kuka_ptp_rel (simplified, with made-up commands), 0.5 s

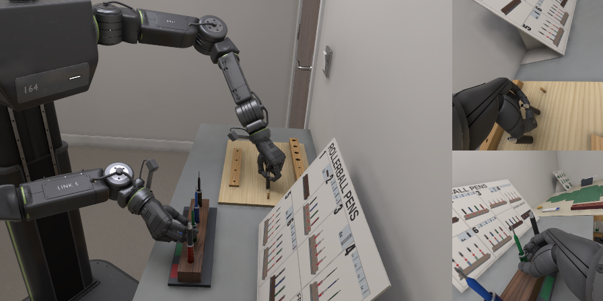R joints 32 21 -72 96 -26 -63 149, 544 15 72, 57 62 -53, 73 -68 0, 9, tips 13 29 104, 20 51 105, 6 50 105, -8 33 50, -18 33 45. L joints 81 60 -119 87 51 -22 50, 555 347 43, 0 0 -100, -99 15 0, 2, tips 15 -28 90, 15 -48 92, 6 -37 54, -8 -35 48, -18 -35 43. Torso joints 800. Base. Camera 977 -480 616, -51 73 -46, 81 58 2

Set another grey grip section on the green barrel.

R: PTP_REL {A1 -0.32, A2 0.49, A3 0.07, A4 0.48, A5 -0.14, A6 0.06, A7 0.08}
R: GRIP(0.0)
R: SET_ring({ring_x 0.1, ring_y 0.4, ring_z -1.4})
R: SET_little({little_x -0.7, little_y 1.1, little_z -1.1})
L: PTP_REL {A1 3.34, A2 1.50, A3 4.23, A4 9.68, A5 -4.23, A6 -12.40, A7 8.53}
L: GRIP(0.0)
L: SET_middle({middle_x 0.0, middle_y -1.0, middle_z -0.8})
L: SET_ring({ring_x 0.0, ring_y -0.9, ring_z -1.1})
